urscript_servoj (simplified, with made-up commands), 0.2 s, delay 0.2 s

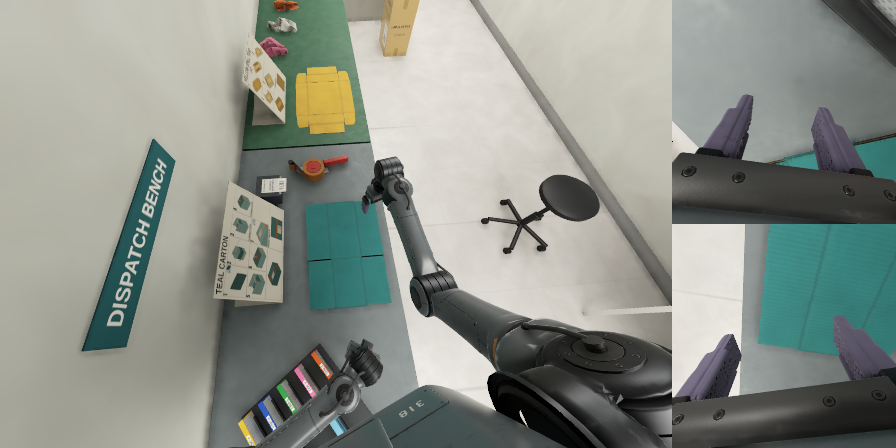R joints 20 4 11 79 -3 -99 -9, 538 -346 209, 0 0 -100, 0 100 0, 94. L joints -1 13 -82 97 7 -80 24, 114 -70 85, 6 -7 -100, 78 63 0, 61. Torso joints 726. Base. Head -25 65. Camera 215 -25 967, 38 -17 -91, -42 -91 0
right: servoj([0.3485, 0.0650, 0.1998, 1.3744, -0.0498, -1.7300, -0.1607])
right: rq_move(0)
left: servoj([-0.0113, 0.2311, -1.4248, 1.6955, 0.1302, -1.3886, 0.4126])
left: rq_move(89)
set_torso([0.726])
set_base([0.000, 0.000, 0.0000])
set_head([-0.4322, 1.1419])

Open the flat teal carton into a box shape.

right: servoj([0.3469, 0.0642, 0.2012, 1.3766, -0.0500, -1.7295, -0.1614])
left: servoj([-0.0099, 0.2313, -1.4276, 1.6954, 0.1317, -1.3889, 0.4138])
set_base([0.027, -0.047, 0.2395])
